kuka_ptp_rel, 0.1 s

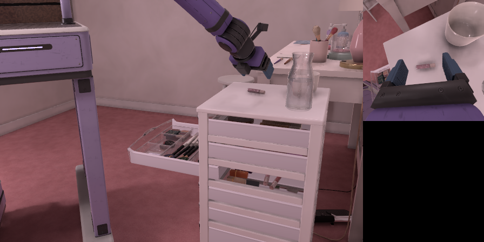R joints -54 84 29 55 -139 -26 -103, 469 780 311, -38 67 -64, 87 49 0, 79. Camera 1372 210 504, -89 31 -32, 33 94 -3

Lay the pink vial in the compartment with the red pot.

PTP_REL {A1 -0.63, A2 1.21, A3 -0.32, A4 -1.73, A5 0.03, A6 -0.44, A7 0.13}
GRIP(74.9)
